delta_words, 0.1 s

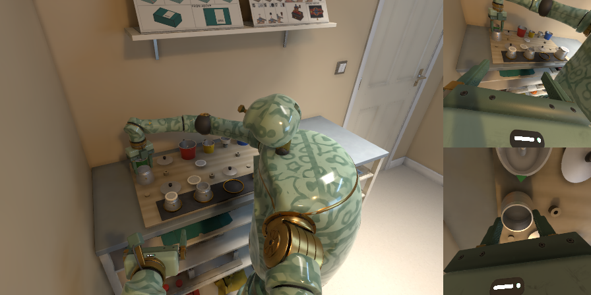R -357 696 926, 0 100 -1, 75 1 67, 63. L -159 547 430, -7 32 95, 100 -2 8, 110. Base. Camera 1637, 0 53 85, 100 0 0

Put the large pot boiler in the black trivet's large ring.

R right 2 up 4 near 1 tipaway 0 close 10 B500500500
